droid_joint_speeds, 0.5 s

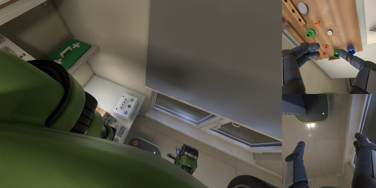R joints -1 -38 112 0 -108 1, 152 -219 119, 11 0 -99, 99 0 11, 126, tips 0 -75 146, 12 74 147, -12 74 147. L joints 101 -4 97 -29 -109 -47, -40 562 172, -4 21 -98, -55 -82 -16, 42, tips 0 30 129, 12 -29 131, -12 -29 130. Torso joints 833. Base. Head 25 62. Camera 88 28 1040, 43 20 -88, 42 -91 0

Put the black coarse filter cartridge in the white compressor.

[0.00, 0.00, 0.00, 0.00, 0.00, 0.00, 0.00, 0.000, 0.000, 0.000, 0.000, 0.000, 0.000, 0.000, 0.000, 0.000, 0.02, 0.19, -0.47, 0.06, 0.00, 0.13, 0.67, 0.000, 0.000, 0.000, 0.000, 0.000, 0.000, 0.000, 0.000, 0.000, 0.000, 0.000, 0.000, 0.000, 0.00, 0.00]
